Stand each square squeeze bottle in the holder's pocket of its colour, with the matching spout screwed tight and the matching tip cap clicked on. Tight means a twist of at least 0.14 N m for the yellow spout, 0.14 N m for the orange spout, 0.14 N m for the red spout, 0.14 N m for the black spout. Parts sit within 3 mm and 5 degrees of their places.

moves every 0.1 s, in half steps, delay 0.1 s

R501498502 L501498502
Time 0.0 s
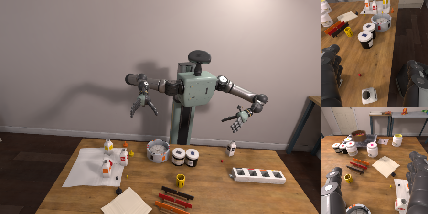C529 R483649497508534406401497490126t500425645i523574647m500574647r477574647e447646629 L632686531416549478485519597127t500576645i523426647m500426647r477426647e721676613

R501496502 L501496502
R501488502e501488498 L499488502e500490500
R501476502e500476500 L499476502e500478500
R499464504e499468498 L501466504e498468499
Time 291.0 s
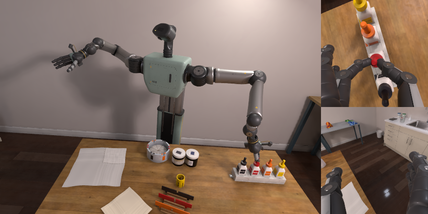C529 R352598543444534425419497559126t500425645i523574647m500574647r477574647e411597665 L662706467545589497461517409007t500512644i523418644m500488646r477420645e652595522

L501510502
L499512502
hold
hold
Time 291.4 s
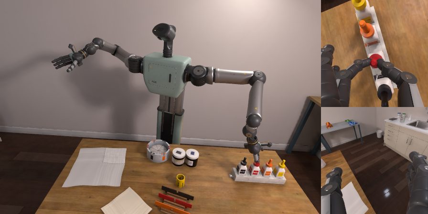C529 R351598543444534425419497559126t500425645i523574647m500574647r477574647e411597665 L662707467546589497462516409006t500512643i523418644m500488646r477420645e652596521

L502500501500500500500t500481490i500501500m500536477r500501500
hold
L502502501i500502501r500502500
Lt500480491i500503501
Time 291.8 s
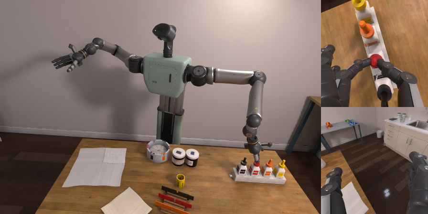C529 R351598543444534425419497559126t500425645i523574647m500574647r477574647e411597665 L662707467546589497462516409006t500512643i523419644m500488646r477421645e652595521

hold
L500500500
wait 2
L501500502
Lt500483492m500532482
L501504504t500492497m500514494
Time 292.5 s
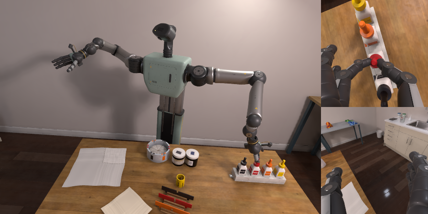C529 R351598543444534425419497559126t500425645i523574647m500574647r477574647e411597665 L662707467546589496462516409006t500512644i523422645m500488646r477423645e652595521

L501508504t500501500m500500501
L499510504m500499500
L501508502502500501500
Lt500501500
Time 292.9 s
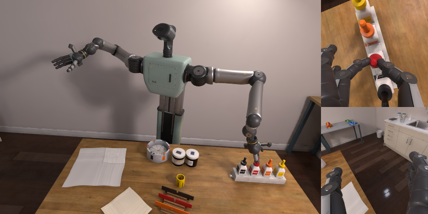C529 R351598543444534425419497559126t500425645i523574647m500574647r477574647e411597665 L662708468546589497462516409010t500513644i523422645m500486647r477423645e652596520

Lt500503500i500497499m500499499r500497499
Lt500508500i500492496m500494499r500492496
Lt500513501i500486492m500489500r500487493
Lt500511501i500486492r500486492
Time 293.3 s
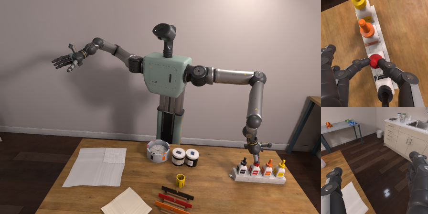C529 R352598543444534425419497559126t500425645i523574647m500574647r477574647e411597665 L662708467546589497462517409015t500516644i523419644m500484646r477420644e652596520

Lt500507501i500487491r500484490
Li500489492m500498500r500488491
Lt500501500i500492494r500492494
Li500495496
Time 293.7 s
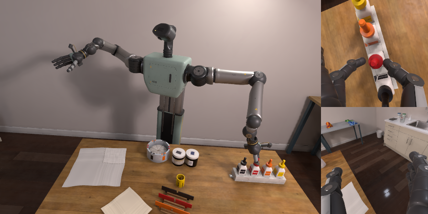C529 R352598543444534425419497559126t500425645i523574647m500574647r477574647e411597665 L662708467546589497462517409034t500526645i523403634m500475646r477400632e652596520

L499496502r500496496
L503480503i500499499r500498498
L510458503r500498498
L533444507r500497497
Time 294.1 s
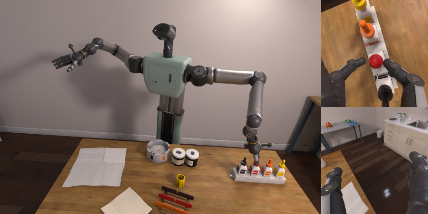C529 R352598542444534425419497559126t500425645i523574647m500574647r477574647e411597665 L663707467546589497462517409034t500526645i523398630m500475646r477399631e652595521

L561440511
L581438514i500498498
L587440516e504472551
L585442516
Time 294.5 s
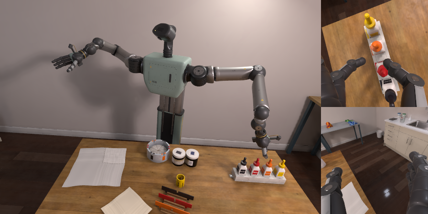C529 R351598543444534425419497559126t500425645i523574647m500574647r477574647e411597665 L674694469546589497462517409034t500526645i523399631m500475646r477400631e653588530

L579446514
L563458512
L545468509
L524482505
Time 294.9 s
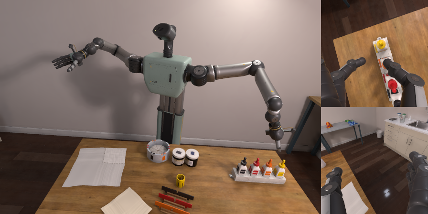C529 R352598543443534425419497559126t500425645i523574647m500574647r477574647e411597665 L691683472545589497461517409034t500526645i523399631m500475646r477400631e653583538

hold
hold
hold
hold
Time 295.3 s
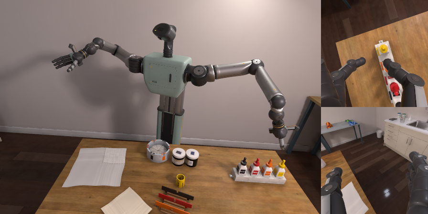C529 R352598543443534425419497559126t500425645i523574647m500574647r477574647e411597665 L695681472545589497461517409034t500526645i523399631m500475646r477400631e653582539

hold
hold
hold
hold
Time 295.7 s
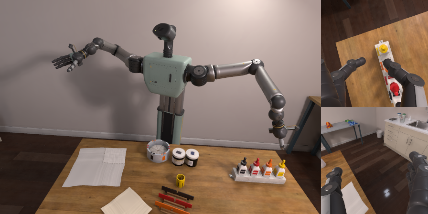C529 R352598543444534425419497559126t500425645i523574647m500574647r477574647e411597665 L695681472546589497461517409034t500526645i523399631m500475646r477400631e653582539

hold
hold
hold
hold
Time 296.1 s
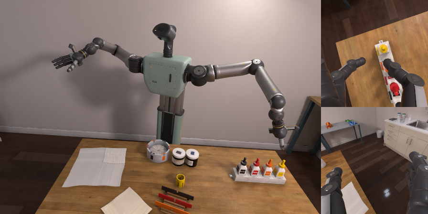C529 R352598543444534425419497559126t500425645i523574647m500574647r477574647e411597665 L695681472546589497461517409034t500526645i523399631m500475646r477400631e653582539

done
